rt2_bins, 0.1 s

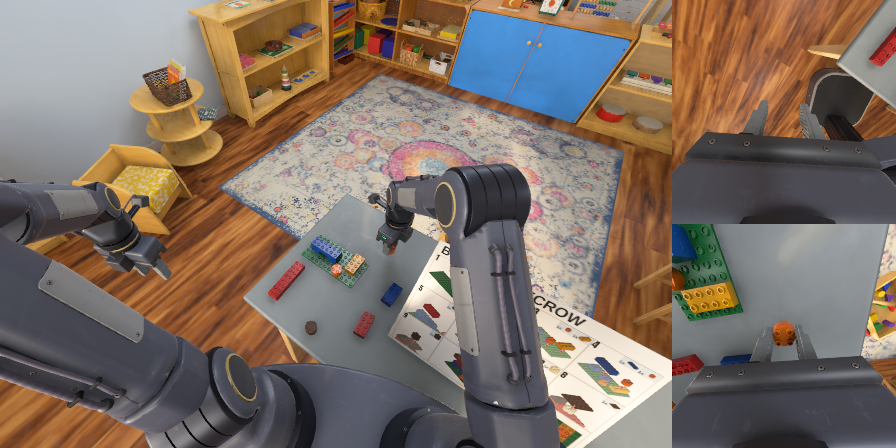R 549 -48 53, 0 0 -100, 87 -50 0, 30. L 278 487 187, 0 0 -100, 1 -100 0, 45. Base. Camera 47 17 767, 61 12 -78, 20 -98 0

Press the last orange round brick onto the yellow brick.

0 118 143 132 128 128 132 217 128 128 128 128 128 128 152 128 128 128
